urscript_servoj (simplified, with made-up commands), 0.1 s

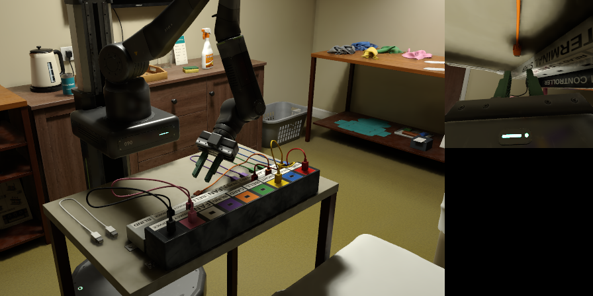R joints -24 61 99 112 -58 -35, 438 4 63, 21 -76 -61, 91 38 -16, 28. Torso joints 543. Base. Camera 1253 -632 566, -70 61 -38, 66 75 0
servoj([-0.4148, 1.0606, 1.7277, 1.9621, -1.0044, -0.6160])
rq_move(190)
set_torso([0.543])
set_base([0.000, 0.000, 0.0000])

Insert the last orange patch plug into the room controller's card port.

servoj([-0.4218, 1.1020, 1.7537, 1.8848, -0.9525, -0.3635])
